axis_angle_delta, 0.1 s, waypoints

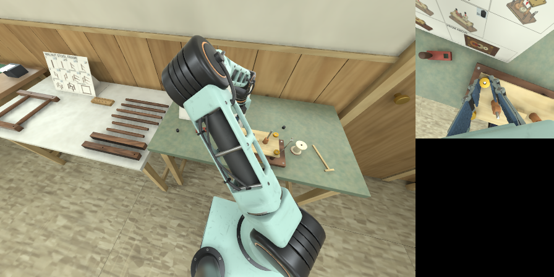R 505 158 106, 1 1 -100, 62 -78 0, 25. Base. Camera -11 154 692, 55 16 -82, 27 -96 0

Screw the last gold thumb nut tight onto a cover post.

position: 0.0 0.1 0.0; rotation: -0.01 0.03 -1.00 16.4; gripper: 1.5
base: 0.0 0.1 0.0
